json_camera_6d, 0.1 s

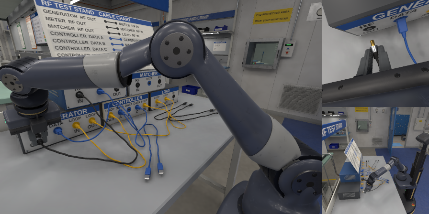R -371 100 476, -31 76 56, 67 -24 70, 15. Base. Camera 319, 2 -94 -33
{"arm": {"position": [-0.371, 0.100, 0.476], "rotation": [-0.673, -0.597, 0.436, 0.670, -0.244, 0.701], "gripper": 0.015}, "base": [0.000, 0.000, 0.000]}

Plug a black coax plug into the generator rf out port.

{"arm": {"position": [-0.379, 0.102, 0.484], "rotation": [-0.670, -0.601, 0.436, 0.670, -0.238, 0.703], "gripper": 0.007}, "base": [0.000, 0.000, 0.000]}
